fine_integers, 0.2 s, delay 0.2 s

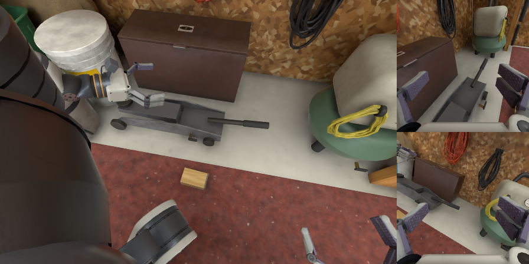R 454 -84 355, 45 89 -7, 85 -40 34, 120. L 332 461 341, 94 -20 -28, -23 -97 -7, 120. Camera 210 54 766, 26 40 -88, 83 -55 0
45419,-8421,35527,-14866,-13247,-17261,11996,33249,46065,34090,24219,-3541,18373,11999

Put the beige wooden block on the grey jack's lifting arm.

45393,-8426,35521,-14859,-13251,-17260,12000,35037,41549,23621,26271,-7699,14043,12000
